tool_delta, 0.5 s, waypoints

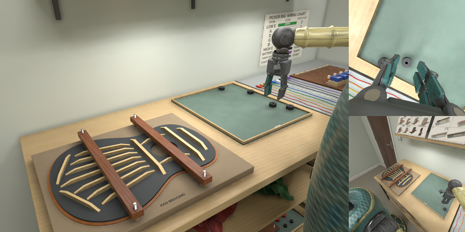R 423 428 1064, -1 100 -1, -74 0 67, 46. Base. Camera 501, -1 45 90, 100 2 0

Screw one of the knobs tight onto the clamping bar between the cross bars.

R498500547500499500500 B500500500
